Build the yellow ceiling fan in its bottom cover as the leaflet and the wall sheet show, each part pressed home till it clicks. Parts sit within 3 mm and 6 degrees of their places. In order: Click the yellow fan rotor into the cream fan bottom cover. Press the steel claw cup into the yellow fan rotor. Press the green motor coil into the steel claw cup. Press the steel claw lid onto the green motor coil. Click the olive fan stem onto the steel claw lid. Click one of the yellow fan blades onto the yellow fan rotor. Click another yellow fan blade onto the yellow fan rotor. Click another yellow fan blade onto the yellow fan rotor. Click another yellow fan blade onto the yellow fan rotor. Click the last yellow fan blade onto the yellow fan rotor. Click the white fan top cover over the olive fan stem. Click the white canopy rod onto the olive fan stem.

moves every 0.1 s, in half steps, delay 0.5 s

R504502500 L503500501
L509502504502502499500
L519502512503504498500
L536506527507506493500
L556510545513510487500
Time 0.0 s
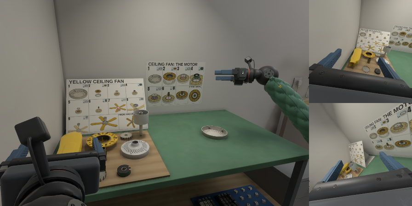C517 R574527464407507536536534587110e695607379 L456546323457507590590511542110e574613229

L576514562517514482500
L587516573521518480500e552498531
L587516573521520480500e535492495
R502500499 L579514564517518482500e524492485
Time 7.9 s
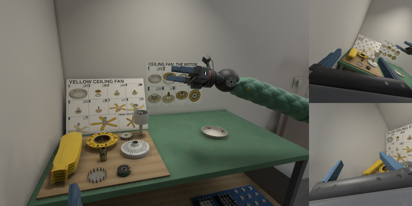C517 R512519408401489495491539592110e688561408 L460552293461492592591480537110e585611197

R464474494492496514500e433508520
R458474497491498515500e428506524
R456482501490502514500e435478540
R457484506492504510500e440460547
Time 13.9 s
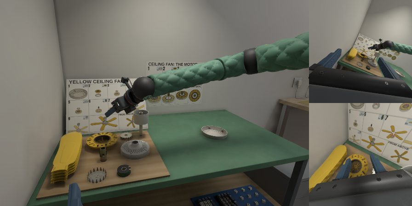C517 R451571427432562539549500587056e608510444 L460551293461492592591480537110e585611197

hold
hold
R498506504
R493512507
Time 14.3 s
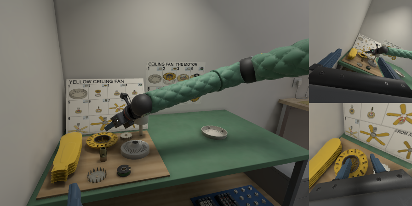C517 R450585428431562539549500587056e606518441 L460552293461492592591480537110e585611197

R487526510
R482534513
R486538511
R493534507
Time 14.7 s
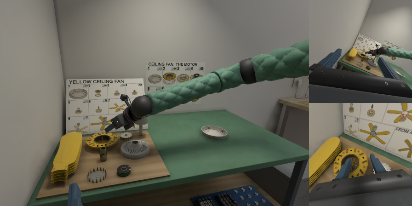C517 R450586427431562539549500587056e606519441 L460551293461492592591480537110e585611197

R501530502
R503520501
R503510501
hold
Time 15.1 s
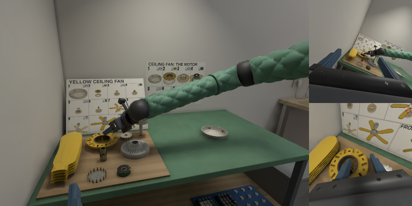C517 R446592430431562539549500587056e603521440 L460552293461492592591480537110e585611197

hold
R502500499501500502468
hold
R504500500500500500500
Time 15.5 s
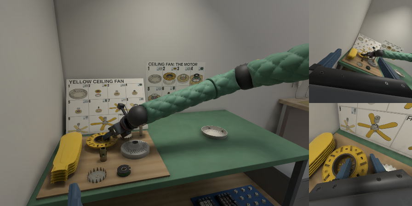C517 R446597430431562539549500587056e602524439 L460551293461492592591480537110e585611197

hold
hold
R502492499
R503484501
R503468501
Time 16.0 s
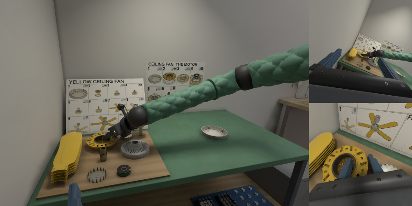C517 R446598430431561539549500587048e602525438 L460552293461492592591480537110e585611197

R503460501
R503464501
R503478501
R503488501
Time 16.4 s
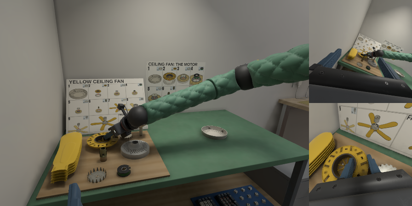C517 R446597430431561539549500587039e602525439 L460551293461492592591480537110e585611197

hold
hold
hold
R502488499
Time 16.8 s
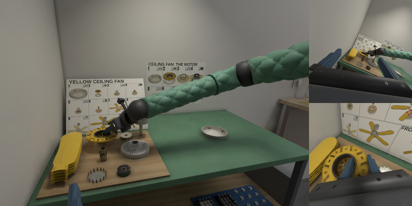C517 R446590430431561539549500587039e602521440 L460551293461492592591480537110e585611197

R503472498
R507448500
R514428501500502500500e496458509
R528408497500506500500e506448513
R546400495500508500500e518448515
